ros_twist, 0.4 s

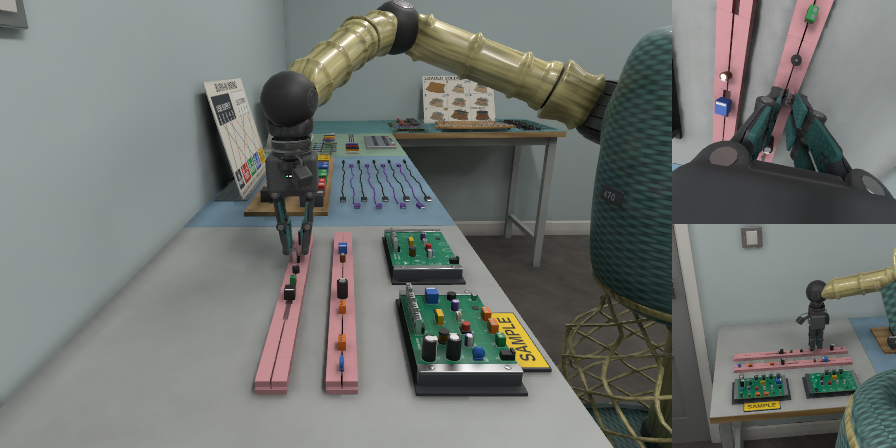R 761 29 48, -1 0 -100, 100 -6 -1, 17. Camera 729 772 327, -5 -95 -32, -100 5 -1

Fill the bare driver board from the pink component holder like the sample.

twist: {linear: {x: -0.001, y: 0.000, z: -0.027}, angular: {x: 0.00, y: 0.00, z: 0.00}}
gripper: {position: 0.017}
